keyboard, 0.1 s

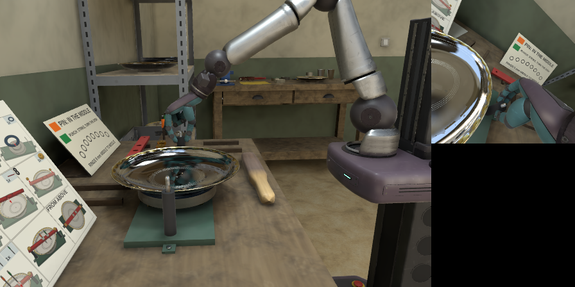R -106 235 880, 1 100 -3, -100 1 9, 16, tips 15 29 124, 24 60 125, 6 60 125, -10 43 56, -22 42 51. Base. Camera 1147, 0 28 96, 100 1 0

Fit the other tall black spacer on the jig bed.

> f2 x15
